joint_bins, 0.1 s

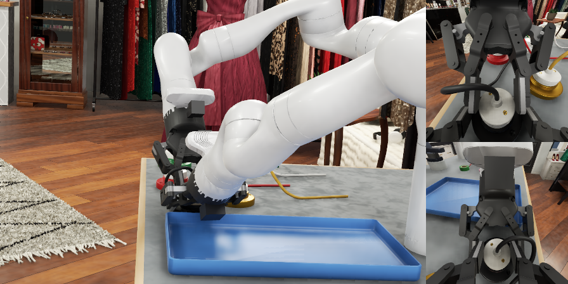R joints -81 83 -68 76 26 84 112, 415 -540 57, 0 78 -62, 100 2 2, 44. L joints 55 83 -17 37 -47 19 78, 415 -525 20, 3 -83 -56, -100 -3 0, 74. Camera 695 615 380, -25 -94 -21, -97 25 7

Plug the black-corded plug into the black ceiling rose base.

128 129 129 128 128 128 128 104 128 128 128 128 128 128 128 191
